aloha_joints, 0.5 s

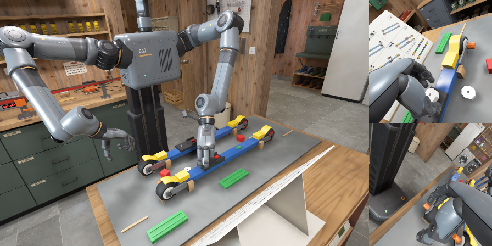R joints 45 109 -90 116 -39 51 59, 314 -314 137, 1 1 -100, -20 98 1, 66, tips 17 5 124, 27 88 125, 6 88 125, -13 41 66. L joints 105 27 -138 100 3 -19 134, 518 -58 94, -1 -1 -100, -77 63 0, 45, tips 16 -16 123, 26 -77 125, 6 -77 125, -13 -40 67. Torso joints 791. Base. Camera 1001 -462 576, -74 50 -45, 59 81 -6
[1.835, 0.474, -2.406, 1.744, 0.055, -0.334, 2.345, 0.46, 0.016, -0.016, 0.123, 0.026, -0.077, 0.125, 0.006, -0.077, 0.125, -0.013, -0.040, 0.067, 0.784, 1.896, -1.572, 2.020, -0.686, 0.890, 1.026, 0.69, 0.017, 0.005, 0.124, 0.027, 0.088, 0.125, 0.006, 0.088, 0.125, -0.013, 0.041, 0.066, 0.791, 0.000, 0.000, 0.000]

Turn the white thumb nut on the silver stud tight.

[1.725, 0.301, -2.099, 1.757, 1.001, -1.182, 2.483, 0.47, 0.016, -0.016, 0.123, 0.027, -0.078, 0.125, 0.006, -0.078, 0.125, -0.013, -0.041, 0.066, 0.782, 1.896, -1.575, 2.016, -0.681, 0.889, 1.016, 0.69, 0.017, 0.006, 0.124, 0.027, 0.087, 0.125, 0.006, 0.088, 0.125, -0.013, 0.041, 0.066, 0.791, 0.000, 0.000, 0.000]
